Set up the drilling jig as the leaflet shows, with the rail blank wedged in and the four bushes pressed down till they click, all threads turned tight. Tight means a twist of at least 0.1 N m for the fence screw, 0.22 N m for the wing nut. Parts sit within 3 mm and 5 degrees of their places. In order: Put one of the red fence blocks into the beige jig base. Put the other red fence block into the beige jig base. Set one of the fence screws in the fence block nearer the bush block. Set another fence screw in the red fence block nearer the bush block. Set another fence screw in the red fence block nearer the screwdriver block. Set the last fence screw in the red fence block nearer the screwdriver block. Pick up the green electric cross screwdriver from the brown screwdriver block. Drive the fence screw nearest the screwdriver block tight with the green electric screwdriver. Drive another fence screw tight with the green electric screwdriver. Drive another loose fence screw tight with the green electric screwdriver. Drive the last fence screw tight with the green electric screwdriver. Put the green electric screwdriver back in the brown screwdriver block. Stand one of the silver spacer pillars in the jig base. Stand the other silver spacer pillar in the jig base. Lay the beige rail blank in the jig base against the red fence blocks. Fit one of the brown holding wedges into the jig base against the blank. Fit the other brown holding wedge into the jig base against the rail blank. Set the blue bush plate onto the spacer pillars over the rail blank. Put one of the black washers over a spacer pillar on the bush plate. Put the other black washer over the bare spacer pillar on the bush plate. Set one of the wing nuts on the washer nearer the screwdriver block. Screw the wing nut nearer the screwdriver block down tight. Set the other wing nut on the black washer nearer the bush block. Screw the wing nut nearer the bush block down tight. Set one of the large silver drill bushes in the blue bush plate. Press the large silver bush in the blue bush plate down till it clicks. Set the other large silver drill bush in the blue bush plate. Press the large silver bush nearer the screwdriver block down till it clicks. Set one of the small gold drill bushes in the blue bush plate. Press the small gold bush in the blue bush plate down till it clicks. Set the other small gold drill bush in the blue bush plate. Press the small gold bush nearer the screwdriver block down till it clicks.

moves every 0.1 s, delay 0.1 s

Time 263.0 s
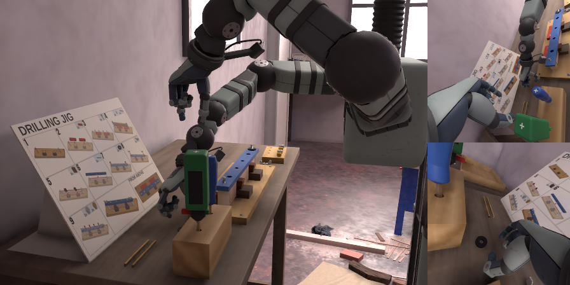C513 R482600492517594471414500449021t513516591i514563592m505537562r492534555e536525571 L492534458499600501569501427026t512487604i513434605m505464562r491466555e551507396

R511507488
R508504495
hold
hold
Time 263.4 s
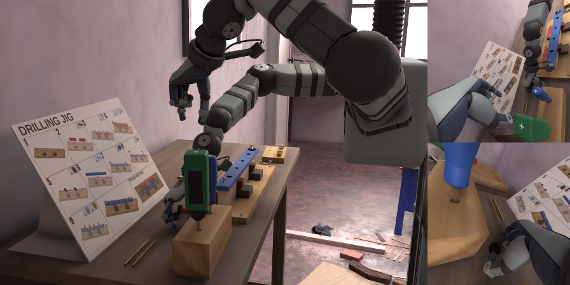C513 R485603486516594471413500451021t513516591i514563592m505537562r492534555e535528566 L492534458499600501569501427026t512487604i513434605m505464562r491466555e551507396

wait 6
R501499502
hold
hold
hold
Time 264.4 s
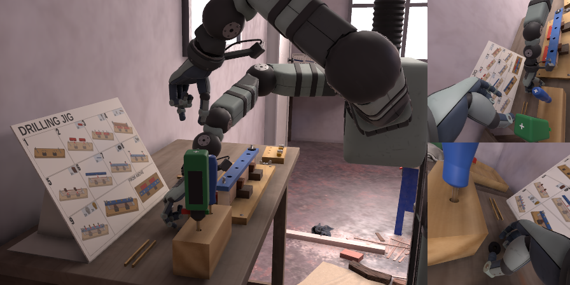C513 R485602487516594471413500451021t513516591i514563592m505537562r492534555e535528567 L492534458499600501569501427026t512487604i513434605m505464562r491466555e551507396

R501500501
R500502501
R500503501
R501504501
R501504501
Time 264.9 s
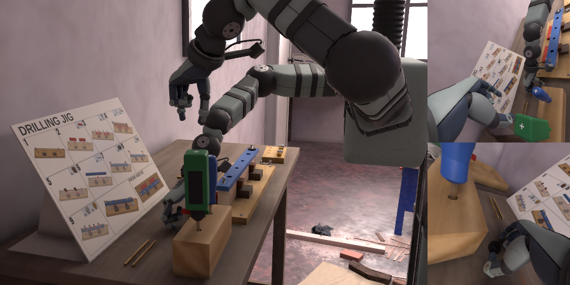C513 R485604487516594471413500451021t513516591i514563592m505537562r492534555e535528566 L492534458499600501569501427026t512487604i513434605m505464562r491466555e551507396

R501503500
R501502500
R502501501
R502501501
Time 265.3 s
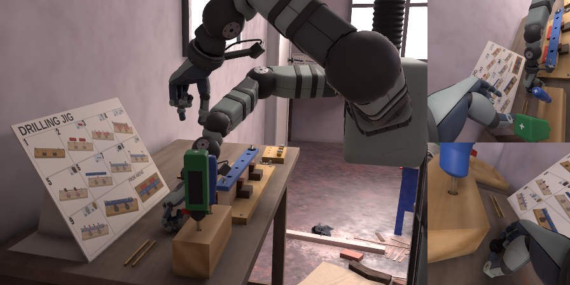C513 R485605487516594471413500451021t513516591i514563592m505537562r492534555e535530566 L492534458499600501569501427026t512487604i513434605m505464562r491466555e551507396

R501502501
R501499501
hold
hold
